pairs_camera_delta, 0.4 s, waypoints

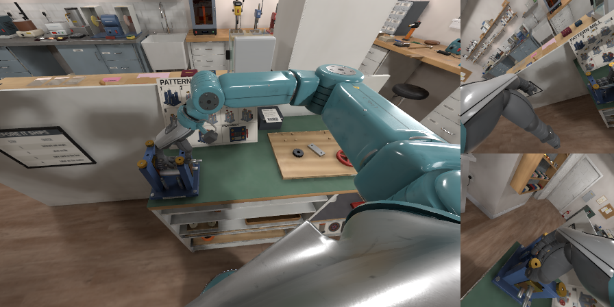R -152 23 449, -1 67 74, -99 8 -8, 30, tips 15 24 124, 24 69 126, 7 69 125. L -375 -42 120, 0 67 74, 50 64 -58, 96, tips 15 12 123, 21 -106 124, 4 -106 125. Base. Head -30 48. Camera 1384, 0 -67 -74

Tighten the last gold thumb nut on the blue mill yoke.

R: position x=+20 y=+7 z=-7 rotation rx=+0.1 ry=+0.0 rz=+0.0 grip=-1 thumb thumb_x=+0 thumb_y=+0 thumb_z=+0 index index_x=-1 index_y=+0 index_z=+0 middle middle_x=+0 middle_y=+0 middle_z=+0 | L: position x=-1 y=+1 z=+0 | base forward=+0 left=-1 turn_left=+0.0
